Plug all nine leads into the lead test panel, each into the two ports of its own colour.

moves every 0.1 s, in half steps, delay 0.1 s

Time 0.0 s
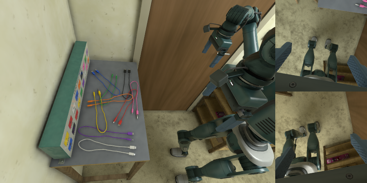C550 R610595395501600500501500600110e663555445 L568578302500600500500500600110e626541258

hold
B503499502
B511495508
B522489516
B533484524
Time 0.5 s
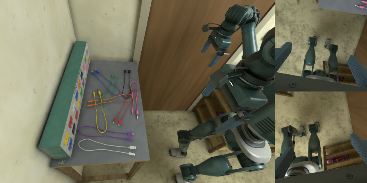C550 R607595395500600500500500600110e661555445 L566578301500600500499500600110e625541258

B542480531
B550477537
B556475542
B561473544
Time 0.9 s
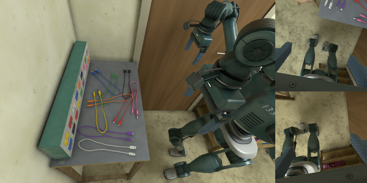C550 R582595395500600500490500600110e635555450 L551578299500600500490500599110e615541261

B562472545
B562472545
B559474544
B554476540
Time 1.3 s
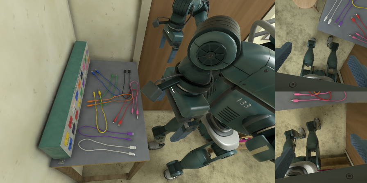C550 R547595392501600500477500597110e593555454 L529578293500600500477500597110e598541263

B547479535
B539482529
B530486522
B519491514
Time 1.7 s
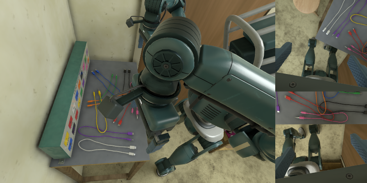C550 R523595387501600500468500595110e560555452 L514578286500600500467500595110e585541263

hold
hold
hold
B501499501
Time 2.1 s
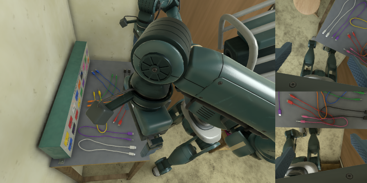C550 R519595386501600500467500594110e552555451 L512578284500600500466500594110e581541263

R498502498498502500500
R498502496494506498500
R502502494490512497500e508502506
R506502492488518495500
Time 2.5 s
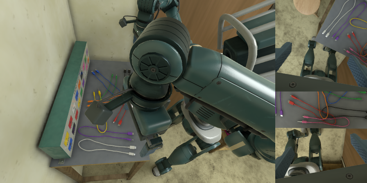C550 R518595385501600498469503595110e551555452 L511578284500600500466500594110e581541263

R505504490484522495500e515504513
R503504486478526493500e519508515
R505500484474532491500e521510519
R505498480471536488500e521514521
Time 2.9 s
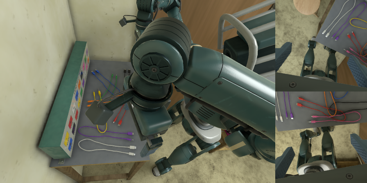C550 R519596383504599484486516598110e554556454 L511578284500600500466500594110e581541263

R501496476467540486500e523516523
R499492474463546482500e525520523
R498486472459550478500e525524523
R496480470455552473500e525528525
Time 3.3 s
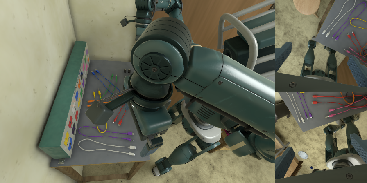C550 R519595378506591459519539590110e559560459 L511578284500600500466500594110e581541263

R492474467452554467500e523530525
R486468469450556461500e523532525
R480462471446558455500e521538525
R475454475443558449500e519544525
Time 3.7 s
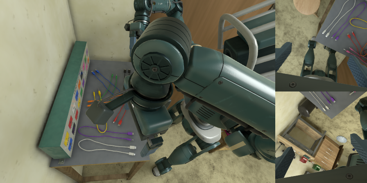C550 R517589371504570428562555556110e564566464 L511578284500600500466500594110e581541263

R469448480441556443500e515546525
R461446488437554436500e513548523
R452448493436550430500e507548518
R446450501434548422500e503550516
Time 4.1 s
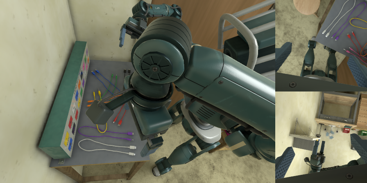C550 R510578368492533406594533504110e567575469 L511578284500600500466500594110e581541263

R439456509433544416500e497552514
R435464514433538412500e493550512
R433478516433532410500e488548507
R429494518433530406500e484546503
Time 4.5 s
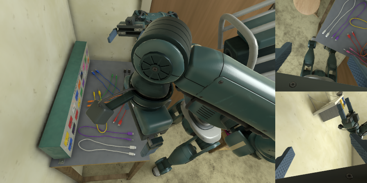C550 R497569370472497404591467475110e567585472 L511578284500600500466500594110e581541263

R429510516435526404500e480544501
R429526512437522402500e474540499
R434542506439518402500
R440560501443518403500
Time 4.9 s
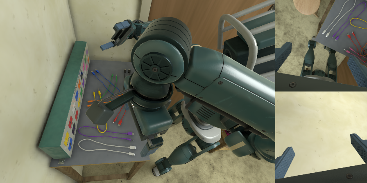C550 R482572373448482417541409493110e563594472 L511578284500600500466500594110e581541263

R448574493447518403500
R459586488453518403500
R471594484457518407500
R485604481465520410500
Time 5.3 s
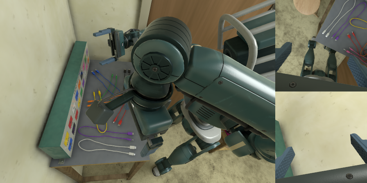C550 R472588372430497428475407528110e556599470 L511578284500600500466500594110e581541263

R495606482471522414500e465508484
R507606482477522417500e469496486 Le500498498
R517604489480526423500e471492486
R526608493485530419500e471486484 Le500502500
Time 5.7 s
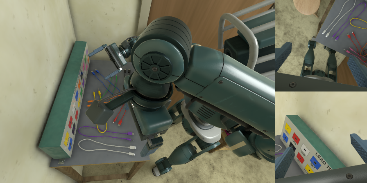C550 R471608368427524436437441550110e550601468 L511578284500600500466500594110e581540263

R532606500492530425500e475484485
R536590508497530438500e479484485
R539582514501530444500e481484485
R539570520505530452500e483480485
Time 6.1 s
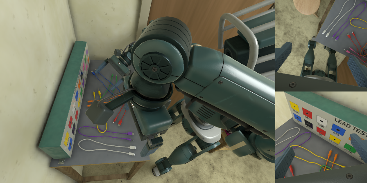C550 R478630368436558449430482569110e544598465 L511578284500600500466500594110e581540263

R539562524508530458500e485482489
R539552526510528463500e486484491
R536546528510526467500e488486491
R533538526510524472500e490484493
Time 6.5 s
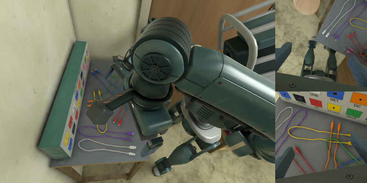C550 R487642373447577465442497581110e541595462 L511578284500600500466500594110e581541263

R529530526509520478500e494484494
R525522523509518482500e494486494
R519516519507514486500e496490496
R513512513505510490500e496492496
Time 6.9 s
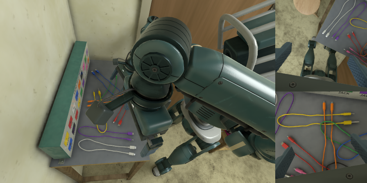C550 R492648378456587477454500589110e540592461 L511578284500600500466500594110e581541263

R508508508502506494500e500496500
R504504504
hold
hold
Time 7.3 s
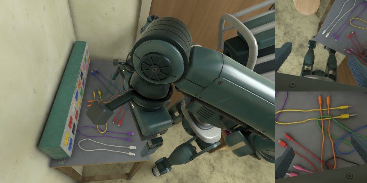C550 R494649380458589480457500590110e540591461 L511578284500600500466500594110e581541263

R516514503502494496460 L519500487
R534528506502486494460 L542500472
R546538507505478490460e517532515 L564498458
R546540505507472488460e515532515 L577498450
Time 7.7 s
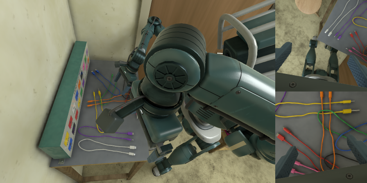C550 R498653380462590479452500588091e541592462 L517578281500600500466500594110e585540259

R546544507509468486460 L583500443e574512426
R544544506511468487460 L590500437e578520424
R544546504511472489460 L594500435e578530426
R542546504508478492460 L596498437e576538432
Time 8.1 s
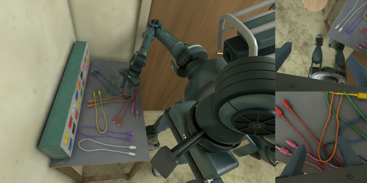C550 R507662382475594478434500575055e543597464 L535578269499600500466499594110e601541245

R538550506504488496462 L589500441e571540442
R532550506500496498500e504520504 L581498446
R524548503e502520502 L567500456e550538461
R514542501e496514498 L552500465e532538466
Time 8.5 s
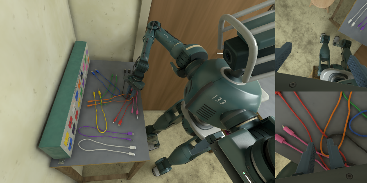C550 R515673383480595478428500569019e544600464 L553578257499600501466499594110e617549232

R506526500500500500500 L529500480e515524479
hold
hold
hold
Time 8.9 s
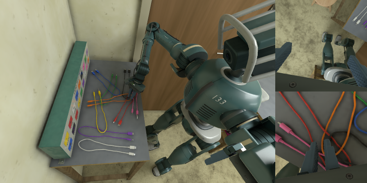C550 R516677383479595479428500569013e543602464 L558578253500600500466500594110e621555228

R496512496500508500500
R494524494498516500500
R496532496498514500500
R498530498
